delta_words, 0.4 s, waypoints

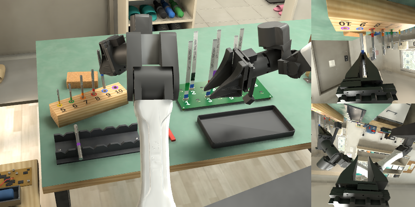R 165 552 785, -92 15 -35, 37 10 -92, 29. L -125 604 946, -74 42 52, -58 -1 -82, 7. Camera 721, 3 60 80, 100 -5 0

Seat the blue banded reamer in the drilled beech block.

R right 0 L right 1 down 8 tipaway 0 close 7
